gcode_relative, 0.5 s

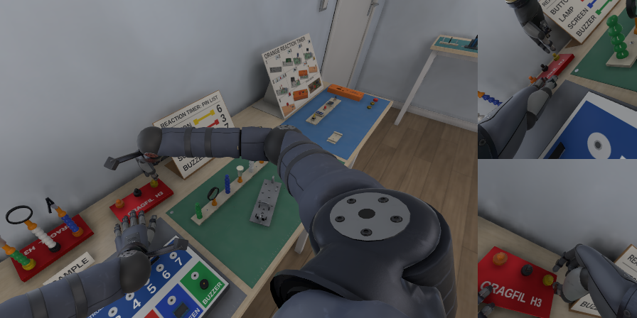R 650 -274 61, 0 0 -100, 98 -19 0, 7, tips 5 32 122, 19 63 124, 7 45 63, -11 43 56, -22 41 51. L 504 -141 -22, 20 -8 -98, -90 38 -21, 30, tips 56 -104 74, 27 -143 97, 4 -155 100, -18 -145 97, -40 -123 85. Base. Head -50 42. Camera 99 -63 603, 48 -56 -67, -76 -65 0

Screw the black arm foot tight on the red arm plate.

T1 G91 G1 X6.8 Y12.3 Z-0.2 A0.0 B-0.1 C18.7 S11.9
T1 M100 (thumb) 6.8 -2.3 1.3
T1 M100 (index) -2.6 2.3 0.6
T1 M100 (middle) -1.0 -0.8 7.8
T1 M100 (ring) 0.2 -1.1 5.2
T1 M100 (little) -0.1 -1.2 5.4
T2 G91 G1 X0.0 Y0.0 Z0.0 A0.0 B0.0 C0.0 S15.5
T2 M100 (middle) 0.9 0.2 -0.3
